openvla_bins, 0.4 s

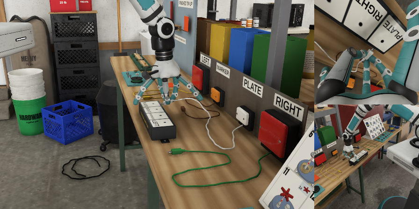R 39 -16 1115, 10 93 35, 10 -36 93, 14, tips 0 -10 145, 109 -37 131, 4 14 147, -13 17 146, -111 -36 129. Base. Camera 413, 0 -94 -34

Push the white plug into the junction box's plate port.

119 123 125 124 123 141 0 128 128 128 128 128 128 128 128 128 128 128 128 128 128 128 128 128 128
